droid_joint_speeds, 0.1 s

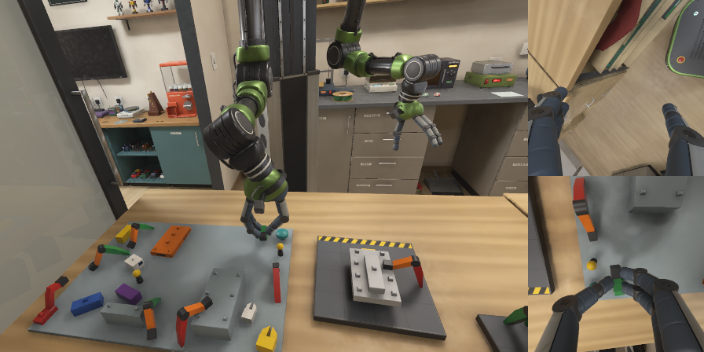R joints 33 -1 91 34 -91 88, 418 -384 922, -5 -9 -99, -51 -86 10, 5, tips 0 -10 144, 12 13 146, -12 12 146. L joints 0 -25 117 0 -107 0, 330 220 948, 42 0 -91, -91 0 -42, 126, tips 0 75 145, 12 -74 147, -12 -74 147. Torso joints 823. Base. Camera 841 -559 1312, -80 35 -48, 44 89 -8

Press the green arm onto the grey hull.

[0.00, 0.00, 0.00, 0.00, 0.00, 0.00, 1.00, 0.000, 0.000, 0.000, 0.000, 0.000, 0.000, 0.000, 0.000, 0.000, 0.00, 0.00, 0.00, 0.00, 0.00, 0.00, 0.00, 0.000, 0.000, 0.000, 0.000, 0.000, 0.000, 0.000, 0.000, 0.000, 0.000, 0.000, 0.000, 0.00]
